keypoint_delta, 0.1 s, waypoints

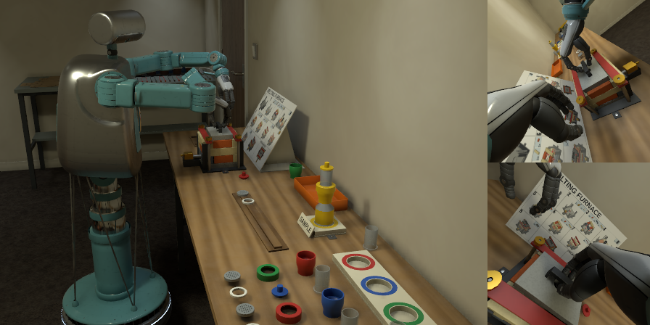R -105 528 2034, -1 100 3, 98 0 20, 20, tips 14 29 124, 21 64 125, 4 65 125. L -83 496 2213, 0 100 -1, -48 1 88, 34, tips 16 -22 124, 21 -72 126, 4 -71 125. Base. Camera 699, 0 32 95, 100 1 0

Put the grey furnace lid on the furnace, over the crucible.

R500485500504500501496500499t500500500i500501500 L484496503497500504502500497t500501500i501500500m500499500 B500500500
